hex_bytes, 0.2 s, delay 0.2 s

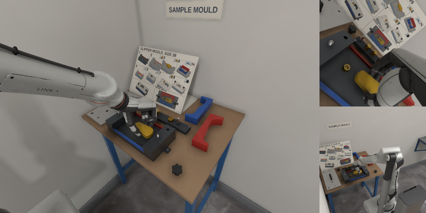R -100 471 486, 12 99 -9, 56 1 83, 42, tips 21 35 176, 34 98 178, 9 99 177, -14 60 79, -31 60 72. Base. Camera 525, -4 59 81, 100 6 0

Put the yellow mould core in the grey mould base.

7FF7FF80B800800800B3C7E570383480E88681C80687681F8037F1805800800800800800800
